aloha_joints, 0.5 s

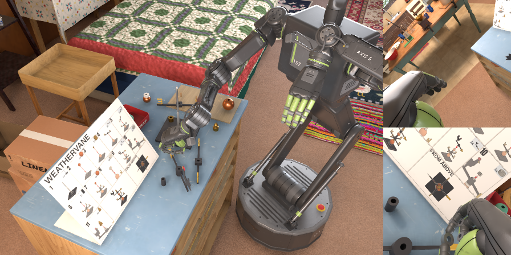R joints 55 12 -56 66 11 -92 81, 621 -146 58, -1 -1 -100, 74 -67 0, 8, tips 17 29 107, 18 59 108, 6 45 64, -10 42 58, -22 41 52. L joints 125 49 -88 129 89 -102 94, 383 180 389, 0 0 -100, -95 -31 0, 96, tips 15 12 123, 21 -106 124, 4 -106 125, -13 -107 122, -28 -104 102. Torso joints 428. Base. Camera 1077 639 1059, -42 -59 -69, -81 58 -1
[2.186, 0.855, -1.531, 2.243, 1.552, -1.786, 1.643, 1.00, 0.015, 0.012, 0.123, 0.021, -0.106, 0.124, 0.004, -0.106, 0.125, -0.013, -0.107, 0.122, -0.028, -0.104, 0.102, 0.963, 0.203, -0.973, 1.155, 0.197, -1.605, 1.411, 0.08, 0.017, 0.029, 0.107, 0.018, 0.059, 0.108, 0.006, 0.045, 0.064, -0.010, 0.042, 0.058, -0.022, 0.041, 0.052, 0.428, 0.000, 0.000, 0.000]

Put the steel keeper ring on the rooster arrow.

[2.186, 0.855, -1.531, 2.243, 1.552, -1.786, 1.643, 1.00, 0.015, 0.012, 0.123, 0.021, -0.106, 0.124, 0.004, -0.106, 0.125, -0.013, -0.107, 0.122, -0.028, -0.104, 0.102, 0.974, 0.171, -1.005, 1.144, 0.233, -1.471, 1.247, 0.00, 0.017, 0.031, 0.105, 0.019, 0.055, 0.106, 0.006, 0.044, 0.064, -0.010, 0.041, 0.058, -0.021, 0.041, 0.052, 0.428, 0.000, 0.000, 0.000]
